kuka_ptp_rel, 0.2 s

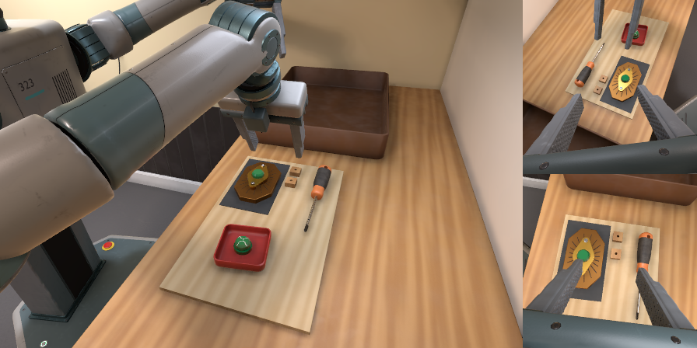R joints 98 41 -82 100 -72 73 -18, 636 -97 947, 11 50 -86, 98 -21 0, 80. L joints 113 48 -86 107 -62 66 -10, 589 108 1066, 20 -61 -76, -95 -32 0, 81. Torso joints 524. Base. Camera 674 -621 1256, -10 81 -58, 99 11 -2

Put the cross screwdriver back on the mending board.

END
